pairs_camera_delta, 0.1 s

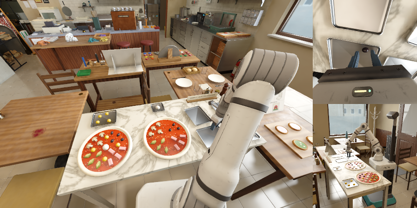R 382 151 786, 1 74 68, 84 -37 40, 35. Base. Camera 1535, 0 -74 -67

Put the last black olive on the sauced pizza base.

position x=+0 y=+4 z=+2 | base forward=+0 left=+0 turn_left=+0.0
